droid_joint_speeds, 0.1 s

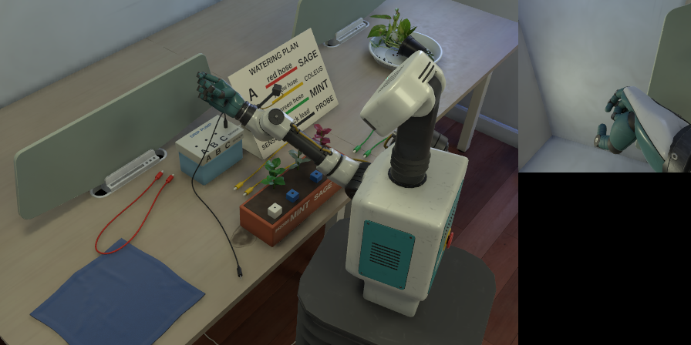R joints 21 24 102 91 -3 56, 624 -280 428, 47 61 64, 81 -58 -5, 15, tips 17 26 107, 17 68 108, 7 44 74, -10 40 66, -21 39 60. Torso joints 353. Base. Camera -122 812 1296, 34 -65 -68, -89 -46 0

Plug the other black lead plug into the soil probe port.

[0.09, -0.01, -0.12, 0.17, -0.65, -0.94, 0.84, 0.000, 0.000, 0.000, 0.000, 0.000, 0.000, 0.000, 0.000, 0.000, 0.000, 0.000, 0.000, 0.000, 0.000, 0.000, 0.000, 0.000, 0.000, 0.00]
